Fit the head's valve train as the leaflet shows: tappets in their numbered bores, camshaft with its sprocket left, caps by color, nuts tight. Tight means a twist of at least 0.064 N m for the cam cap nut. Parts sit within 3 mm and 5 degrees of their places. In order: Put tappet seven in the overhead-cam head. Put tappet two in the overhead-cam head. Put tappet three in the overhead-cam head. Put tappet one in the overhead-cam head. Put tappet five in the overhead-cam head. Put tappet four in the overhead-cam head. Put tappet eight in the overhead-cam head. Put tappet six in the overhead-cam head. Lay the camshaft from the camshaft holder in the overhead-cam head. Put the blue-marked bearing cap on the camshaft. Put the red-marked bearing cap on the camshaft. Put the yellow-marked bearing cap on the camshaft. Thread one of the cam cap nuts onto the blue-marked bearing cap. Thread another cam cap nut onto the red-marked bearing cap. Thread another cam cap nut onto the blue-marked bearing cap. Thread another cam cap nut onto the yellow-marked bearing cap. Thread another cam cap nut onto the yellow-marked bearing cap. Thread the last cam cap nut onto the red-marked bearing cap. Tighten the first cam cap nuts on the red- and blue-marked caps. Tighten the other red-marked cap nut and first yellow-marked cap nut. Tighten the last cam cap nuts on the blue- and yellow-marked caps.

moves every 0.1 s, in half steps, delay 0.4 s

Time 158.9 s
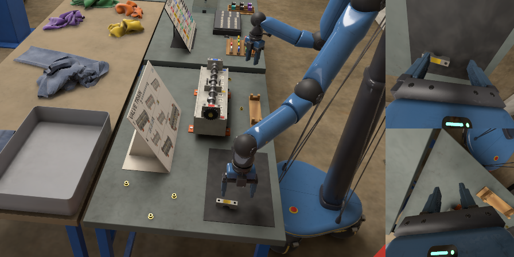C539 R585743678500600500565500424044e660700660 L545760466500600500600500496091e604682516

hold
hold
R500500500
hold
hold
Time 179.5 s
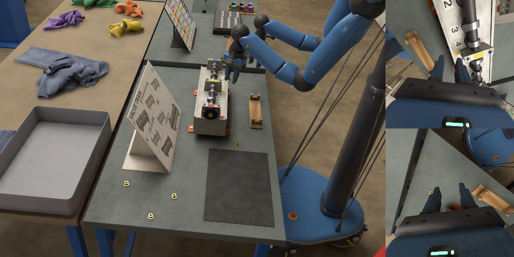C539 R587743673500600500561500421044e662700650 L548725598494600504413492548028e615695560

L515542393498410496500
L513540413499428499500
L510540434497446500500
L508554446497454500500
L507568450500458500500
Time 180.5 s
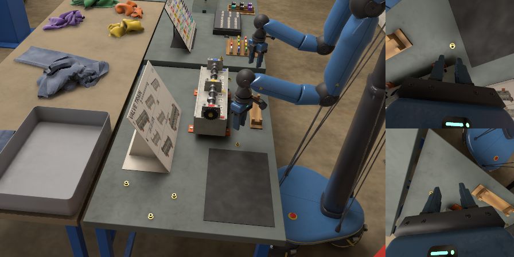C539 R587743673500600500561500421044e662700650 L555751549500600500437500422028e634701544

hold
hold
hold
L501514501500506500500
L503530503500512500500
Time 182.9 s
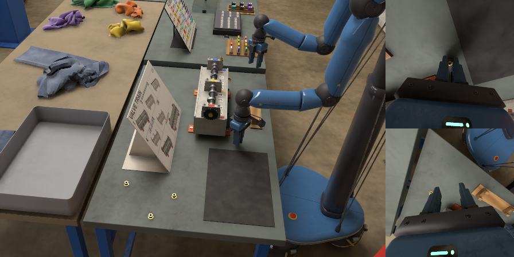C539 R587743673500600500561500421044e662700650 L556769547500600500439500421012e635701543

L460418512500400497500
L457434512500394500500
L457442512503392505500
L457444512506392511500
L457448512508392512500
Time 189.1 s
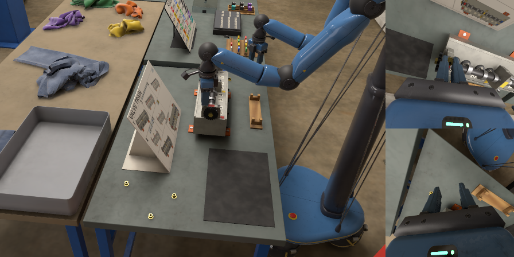C539 R587743673500600500561500421044e662700650 L518726559500600500494500600012e595687549

hold
hold
R488508505500516500484 L499480499501488501500
R474518509500536500500 L498460493500476503500
R461524511500552500500 L496458486500454506500
R451530516500562500500 L495466482502432507500
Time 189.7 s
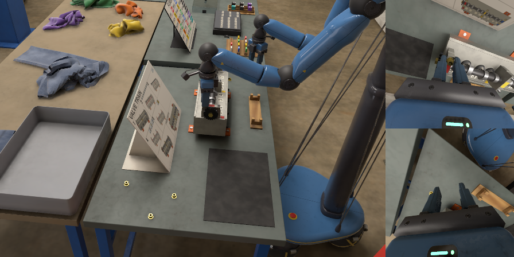C539 R587743673500600500561500421044e662700650 L518727559500600500493500600019e595687549

R447534517500570500500 L495474479503420508500
R444536517500574500500 L495482479505418510500
R444538517501574501500 L496484478508418509500
R446536519501572501500 L494484476508418509500
R451534516500566500500 L494486476510420509500
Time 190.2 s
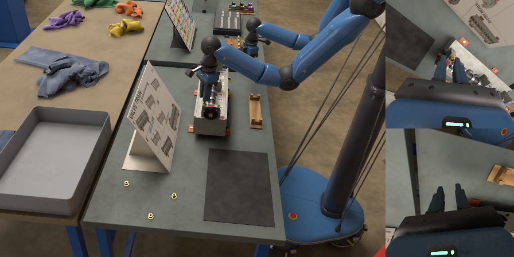C539 R577749676500600500522500403028e654698652 L517718555495600500453497588019e595686548

R458534514500558500500 L495488479510424509500
R469530510501542501500 L496490483509438505500
R481524507501526501500 L499492489507458504500
R492514500 L500494494504478504500
hold
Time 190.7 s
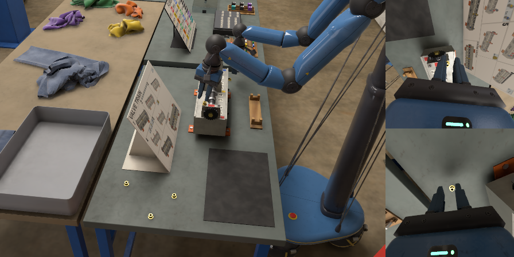C539 R564759680501600500462500407028e640693657 L516714550486599501408487537019e597688546

R500498500499500501500
hold
hold
R496514502501494501500
R493530502501490501500
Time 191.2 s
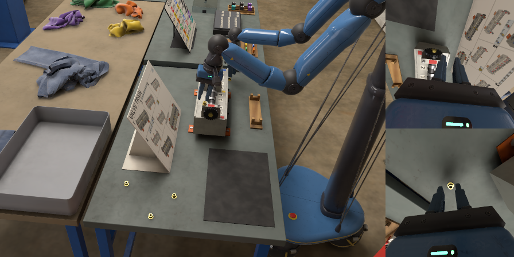C539 R559764682501600500443500418028e634690659 L515712547482598501402482503019e598689544

R494534500500492500500
R499530499
R500518500
hold
hold
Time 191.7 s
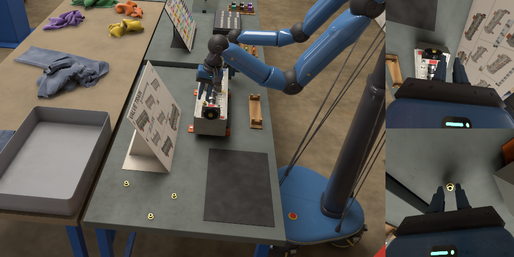C539 R558767682500600500446500416028e633689659 L515712547482598501402482503019e598689544

R501498499500500500479
hold
R500500500
hold
hold
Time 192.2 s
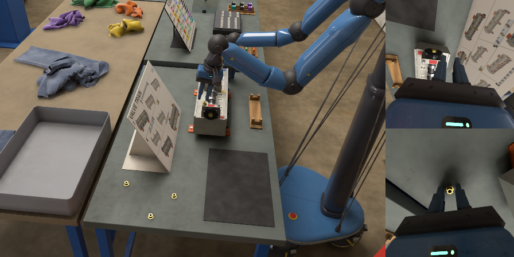C539 R558772682500600500447500415028e631688660 L515712547482598501402482503019e598689545

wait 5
R501500501
hold
hold
hold
R500474500
R499442499500492500500
R491412492500466500500
R482398484500438500500
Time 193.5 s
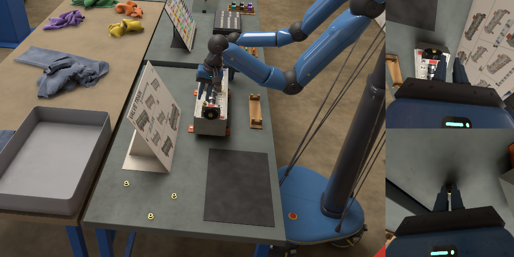C539 R558771682500600500447500415012e631688660 L515712547482598501402482503019e598689545

R472408478501412499500
R464428474500392497500
R463440472499386499500
R463444472500384500500
R464446474500384500500
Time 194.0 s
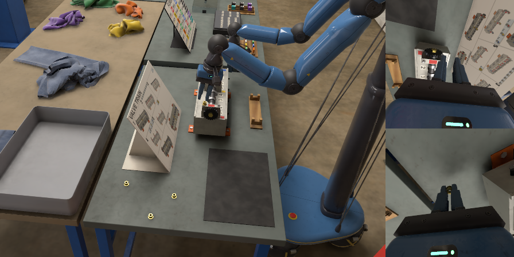C539 R556754680499600500469500405012e633690658 L515712547482598501402482503019e598689545

R466448472500384500500
R466450472500384500500
R466454472500384500500
R463458472500384500500
R463462472500384500500
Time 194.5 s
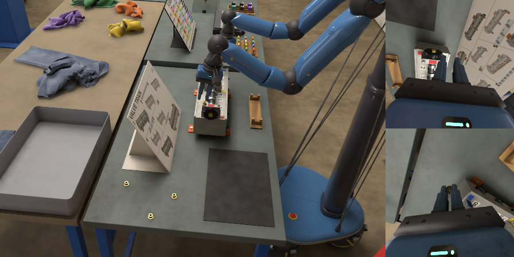C539 R547739674500600500560500420012e624685657 L515712547482598501402482503019e598689545

R464470474500384500500
R466478472499386501500
R467484474499390501500
R470490476500400500500
R479506484500430500500
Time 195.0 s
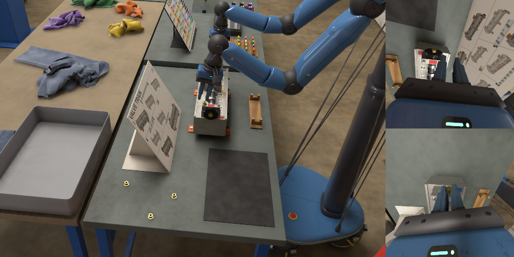C539 R536725666500600500596500528012e615677655 L515712547482598501402482503019e598689545

R488518492499460501500
R496514496499482501500
hold
hold
hold
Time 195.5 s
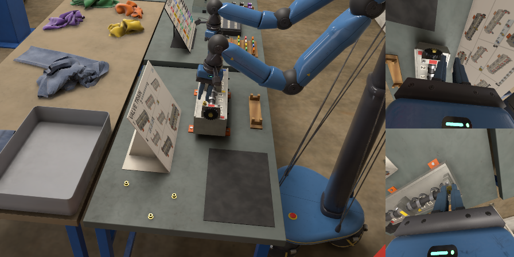C539 R528723659500600500535500594012e607670652 L515712547482598501402482503019e598689545

hold
R499500499
R496502499
R496504499
R499506499
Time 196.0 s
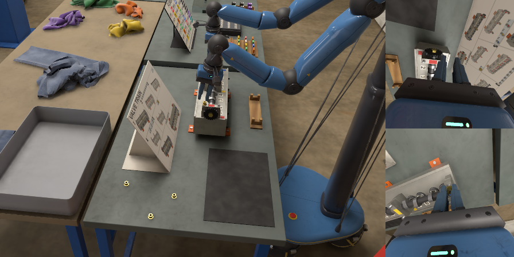C539 R527724659500600500527500596012e607670652 L515712547482598501402482503019e598689545

R500508500
R500508500500506500500
R500504500500548500500
R501502499500592500500
R501502499500612500500
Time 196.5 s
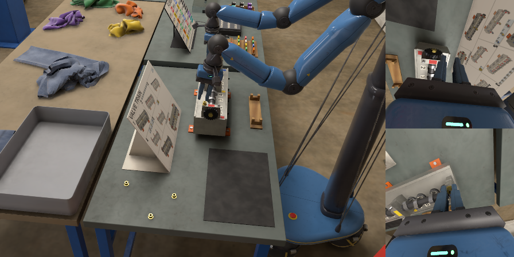C539 R527726658500600500528500596012e606669652 L515712547482598501402482503019e598689545

R501502499501616499500
R501502499500616500500
R501502499500616500500
R501502499499616499500
R501502499499616499500
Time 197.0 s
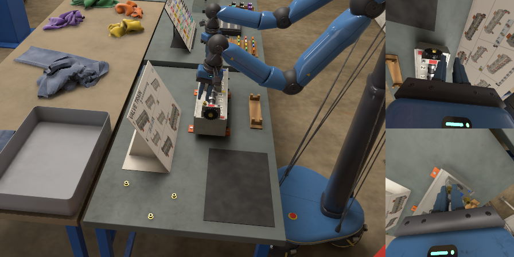C539 R527726658500600500582500557012e606669652 L515712547482598501402482503019e598689545

R501502499500616500500
R501502499500616500500
R500502500499616499500
R500502500499616499500
R500502500500616500500
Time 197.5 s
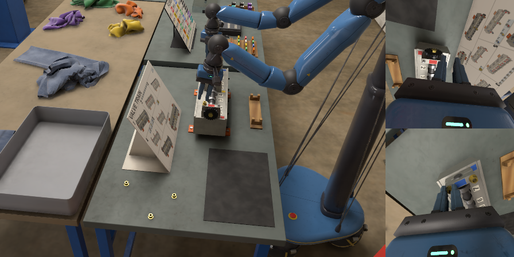C539 R526726658500600500593500463012e606669652 L515712547482598501402482503019e598689545

R500502500500616500500
R500502500500616500500
R500502500500616500500
R500502500500616500500
R500502500500616500500
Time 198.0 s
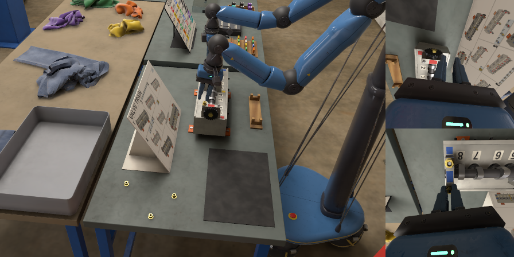C539 R526726658500600500509500400012e606669652 L515712547482598501402482503019e598689544

R500502500500616500500
R500502500500616500500
R500502500500616500500
R500502500500616500500
R500502500500616500500
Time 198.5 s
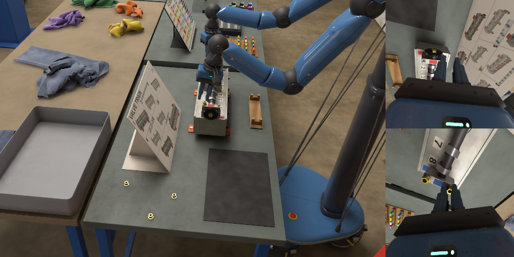C539 R526726658500600500410500457012e606669652 L515712547482598501402482503019e598689544

R501502501500616500500
R501502501500616500500
R500502500500612500500
R501502499500586500500
R501502499500556500500
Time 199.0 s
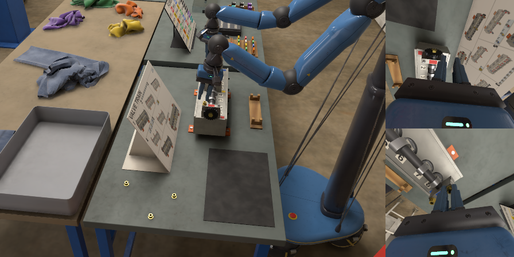C539 R527726658500600500421500561012e606669652 L515712547482598501402482503019e598689545

R500502500500528500500
R501502501500510500500
hold
hold
R500502500500498500514
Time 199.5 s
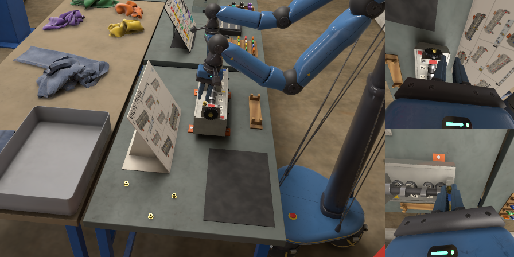C539 R527726658500600500485500599012e606669652 L515712547482598501402482503019e598689545

R500502500500498500507
hold
R500502500
hold
hold
hold
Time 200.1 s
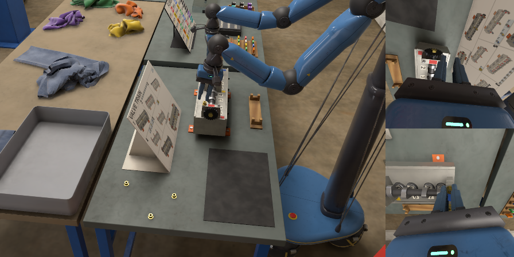C539 R527727658500600500489500599019e606669652 L515712547482598501402482503019e598689544

hold
hold
R501476501
R503454503
R508452509500496500500
R518462522500490500500
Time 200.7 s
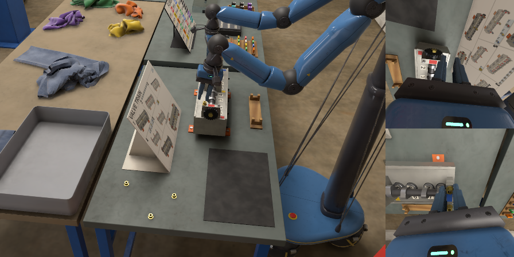C539 R527727658500600500489500599019e606669652 L515712547482598501402482503019e598689544

R535480545500478500500
R551498569500468500500
R562508584500460500500
R568510592501458499500
R569510594501456499500
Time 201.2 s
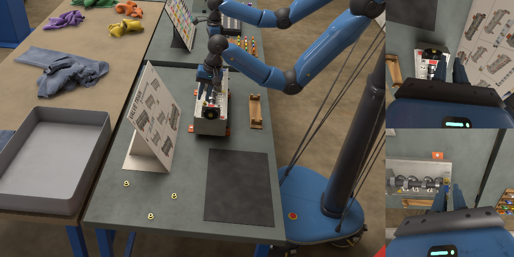C539 R529717662499600500483500599019e607670653 L515712547482598501402482503019e598689544

R570512592501456501500
R569512591501456501500
R569512591501456499500
R566510588501458499500
R562510584503462500500
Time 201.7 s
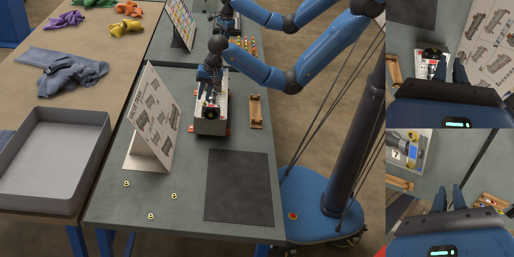C539 R547719686499600500447499585019e620680662 L515712547482598501402482503019e598689545

R549508565501470499500
R532504542500478500500
R515502522
hold
R500500500501500499500
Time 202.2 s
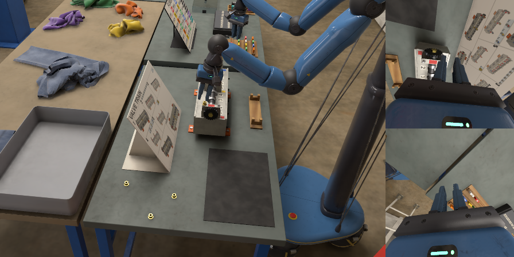C539 R563722708498600501421498561019e631686670 L515712547482598501402482503019e598689544

hold
B500501500
B501506497
B503516492
R498498496 B505529487
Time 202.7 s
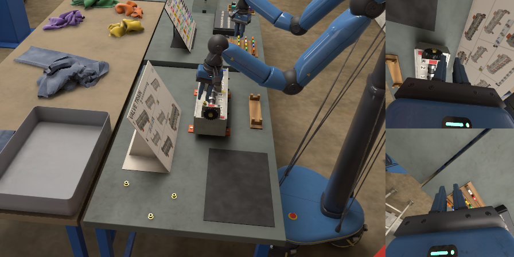C539 R568723714498600501415498553019e633686673 L515712547482598501402482503019e598689544

B507540483
L495506488501500498500 B510548478
B512555475
B512560472
B512562470
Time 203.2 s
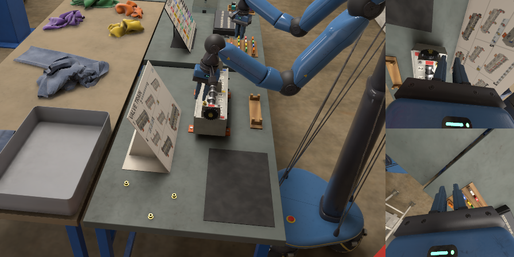C539 R568723710498600500417499555019e632686668 L510712545482598501402482506019e594689540

B513562470
B513560472
B511556474
B510550477
B508542481
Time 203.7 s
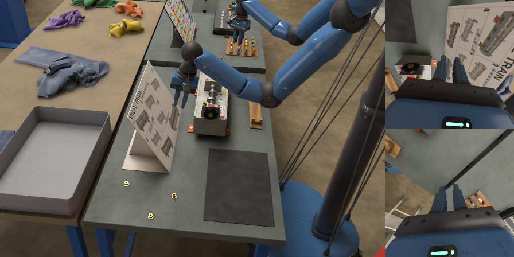C539 R564723693499600501422498563019e625686645 L492713534483598503403482515019e574689522

B506532485
B503520490
B502509496
hold
hold
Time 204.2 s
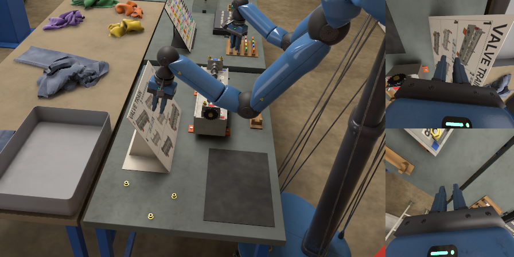C539 R559723676499600501429498570019e615686624 L471713525483598505405483524019e553689506

hold
hold
hold
hold
hold
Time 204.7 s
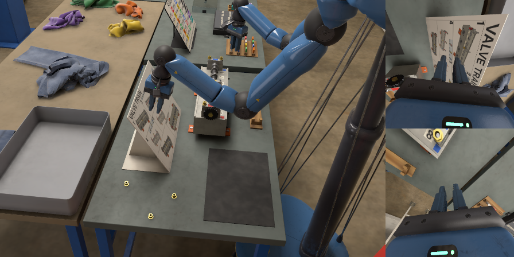C539 R559723676499600501430498571019e613686620 L470712526483598504405482526019e549689503

hold
hold
L509512480502480496509
L516528454506458494500
L525546429508438493500
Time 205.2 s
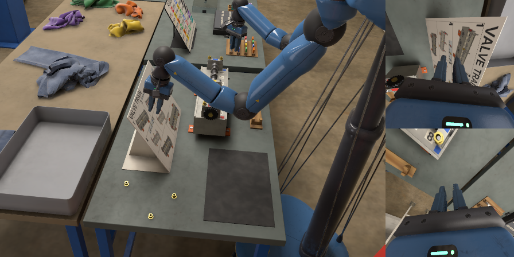C539 R558723675499600501429498571019e613686620 L469713525483598505405482526019e549689503

L531562414509422491500
L535572410508416489500
L534576412507418488500
L533580413506420489500
L531584417503420490500
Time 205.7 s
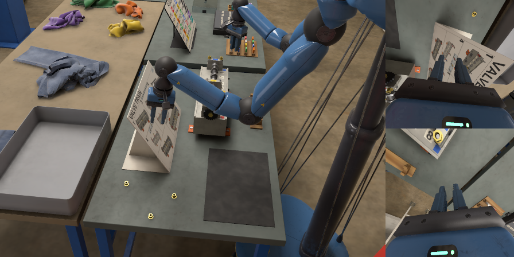C539 R559723675499600501430499571019e613686620 L472718516485599504401485497028e553691500

L531584417500422491500
L531584417499424493500
L530580423499428493500
L525574434498436495500
L519560453499454497500
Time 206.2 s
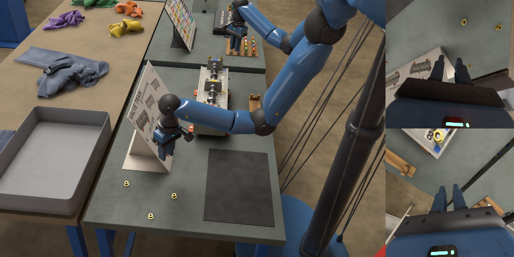C539 R559723675499600501430498571019e613686620 L482742490495600502437498422028e564696491

L513544473499474497500
L504524488498488499500
hold
L500498500
hold
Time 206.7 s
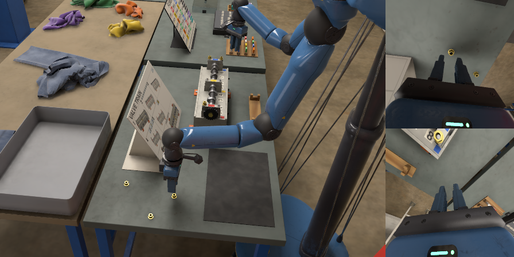C539 R559723675499600501430498571019e613686620 L489762472500600500489500401028e568697487

L502502501
L504514500500502500500
L506526501500504500500
L505532503
L502530501
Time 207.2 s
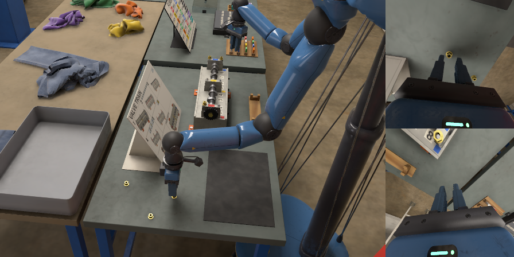C539 R559723675499600501430498571019e613686620 L489764472500600499492499400028e567697487

L500518500
hold
hold
L502498501500500500479
hold
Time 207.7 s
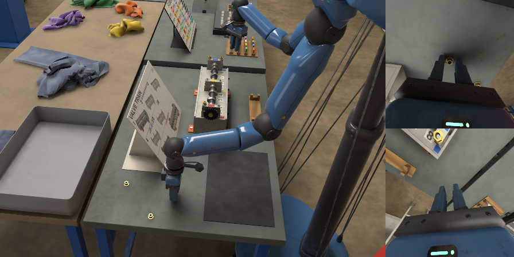C539 R559723675499600501430498571019e613686620 L490771472500600499490499400028e567697487

L500500500
hold
hold
hold
hold
hold
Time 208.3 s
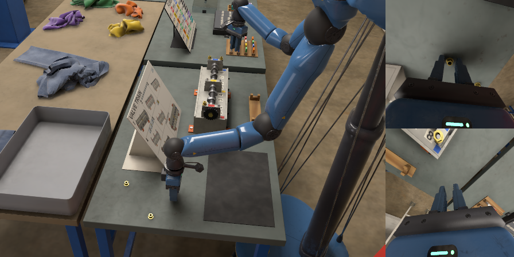C539 R559723675499600501430498571019e613686620 L490771472500600499490499400028e567697487

L505476512500494500500
L509454530500486500500
L514442562500474500500
L521438591500462500500
L527438606501456498500
L527440610503454499500
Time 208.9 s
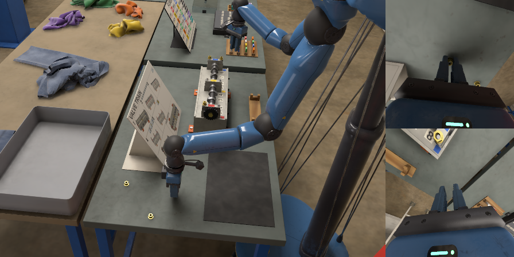C539 R559723675499600501430498571019e613686620 L491768474500600499494499400012e568697487

L524440611503452499500
L526440612503452499500
L527442610501454498500
L527442610501454498500
L526440612502452501500
